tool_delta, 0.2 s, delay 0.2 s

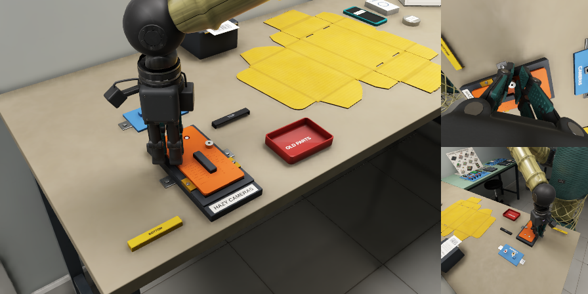R -85 487 571, 1 100 1, 1 -1 100, 14. Base. Camera 536, 1 64 77, 100 -1 0

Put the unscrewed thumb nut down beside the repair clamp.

R495487500501501402495 B500500500
